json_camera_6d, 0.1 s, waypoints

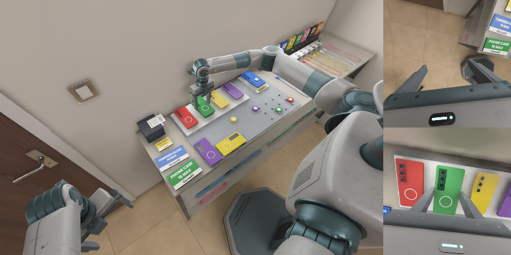R 63 -135 1066, 6 57 82, 83 -49 28, 77. L -244 301 558, 6 57 82, 58 -69 43, 128. Base. Camera 866, -6 -57 -82
{"right": {"position": [0.063, -0.135, 1.066], "rotation": [-0.562, -0.660, 0.499, 0.825, -0.490, 0.281], "gripper": 0.077}, "left": {"position": [-0.244, 0.301, 0.558], "rotation": [-0.809, -0.451, 0.378, 0.585, -0.687, 0.432], "gripper": 0.128}, "base": [0.000, 0.000, 0.000]}

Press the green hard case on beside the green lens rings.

{"right": {"position": [0.065, -0.120, 1.086], "rotation": [-0.555, -0.664, 0.502, 0.830, -0.485, 0.276], "gripper": 0.067}, "left": {"position": [-0.244, 0.301, 0.558], "rotation": [-0.809, -0.452, 0.377, 0.585, -0.686, 0.433], "gripper": 0.128}, "base": [0.000, 0.000, 0.000]}
